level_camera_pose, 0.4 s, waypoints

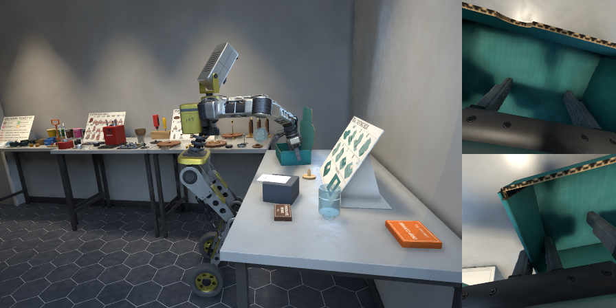R 339 378 1414, 26 97 -2, 4 1 100, 19. L 333 403 1561, 0 100 0, 4 0 100, 91. Base. Camera 418, -1 23 97, 100 6 0
R585594604526597498504501600019 L583601640500600500504500600091 B500500500

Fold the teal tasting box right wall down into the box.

R583598602549587497504501600007 L583604640500600500504500600091
